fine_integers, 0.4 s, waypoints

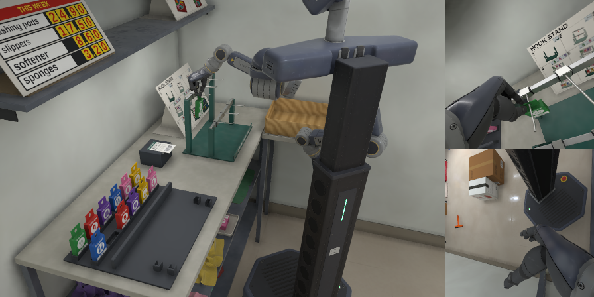R 147 -229 -22, -10 -90 -43, -49 42 -76, 96, tips 15 -12 123, 21 106 124, 4 106 125, -13 107 122, -28 104 102. L 537 309 296, 5 1 -100, -56 -83 -4, 0, tips 15 -37 125, 17 -51 126, 6 -45 63, -10 -43 56, -22 -42 51. Base. Camera -965 815 944, 79 -33 -51, -38 -92 1
14696,-22894,-2186,5413,-23307,14216,9600,1494,-1203,12306,2111,10565,12424,395,10633,12532,-1254,10669,12162,-2814,10437,10222,53666,30929,29618,-29758,9106,-682,0,1507,-3662,12508,1657,-5144,12561,633,-4543,6299,-1012,-4274,5563,-2223,-4212,5091,0,0,0

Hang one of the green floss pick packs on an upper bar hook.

14693,-22909,-2190,5410,-23298,14226,9600,1492,-1200,12307,2112,10562,12425,393,10631,12533,-1256,10666,12164,-2815,10434,10224,53662,30933,29624,-29760,9106,-683,657,1507,-3221,12395,1516,-6198,12528,633,-4343,6999,-1011,-4174,5963,-2223,-4112,5391,4,-1,0
